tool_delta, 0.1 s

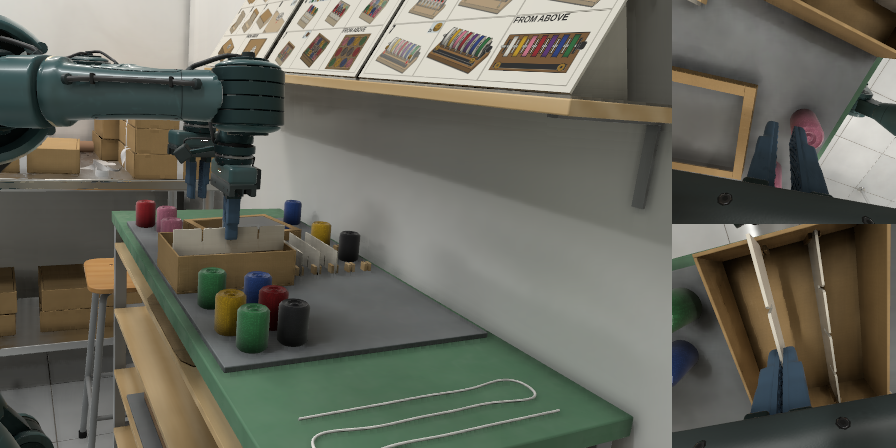R -161 272 1059, 0 100 0, -45 -1 89, 2. L -260 243 1245, -1 100 0, -80 -1 -60, 13. Base. Camera 369, 2 22 97, 100 -9 0

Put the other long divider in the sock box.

R501501505500500500499 L500500500
